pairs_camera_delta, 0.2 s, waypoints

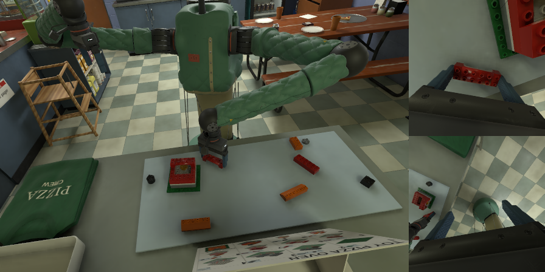R -423 -274 853, 8 74 66, -73 -41 55, 110. L 40 99 922, 8 74 67, -83 -31 45, 94. Base. Camera 715, -8 -74 -66

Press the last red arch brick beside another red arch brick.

R: position x=+0 y=+0 z=+0 | L: position x=-1 y=-7 z=-7 rotation rx=+0.0 ry=-0.7 rz=-0.7 grip=-10 | base forward=+0 left=+0 turn_left=+0.0
